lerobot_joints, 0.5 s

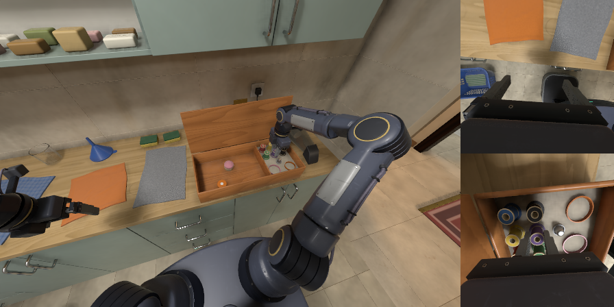R joints 43 34 36 86 -42 68 96, 487 -391 76, 0 0 -100, -100 1 0, 26. L joints -29 -23 -33 115 -33 69 1, 315 361 221, 25 0 -97, 0 -100 0, 110. Torso joints 506. Base. Head -16 49. Camera 47 -22 658, 63 -19 -75, -28 -96 0
{"right_j1.pos": 42.7, "right_j2.pos": 33.8, "right_j3.pos": 36.0, "right_j4.pos": 85.6, "right_j5.pos": -42.4, "right_j6.pos": 67.6, "right_j7.pos": 95.8, "right_grip.pos": 24, "left_j1.pos": -28.8, "left_j2.pos": -22.6, "left_j3.pos": -33.3, "left_j4.pos": 115.2, "left_j5.pos": -32.5, "left_j6.pos": 69.3, "left_j7.pos": 1.2, "left_grip.pos": 100, "t1.pos": 506.4, "forward.pos": 0.0, "left.pos": 0.0, "turn_left.pos": 0.0, "pan.pos": -16.4, "tilt.pos": 48.6}

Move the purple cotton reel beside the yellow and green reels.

{"right_j1.pos": 42.6, "right_j2.pos": 33.9, "right_j3.pos": 36.1, "right_j4.pos": 85.5, "right_j5.pos": -42.4, "right_j6.pos": 67.8, "right_j7.pos": 95.3, "right_grip.pos": 33, "left_j1.pos": -28.8, "left_j2.pos": -22.6, "left_j3.pos": -33.3, "left_j4.pos": 115.2, "left_j5.pos": -32.5, "left_j6.pos": 69.3, "left_j7.pos": 1.2, "left_grip.pos": 100, "t1.pos": 506.4, "forward.pos": 0.0, "left.pos": 0.0, "turn_left.pos": 0.0, "pan.pos": -16.4, "tilt.pos": 48.6}
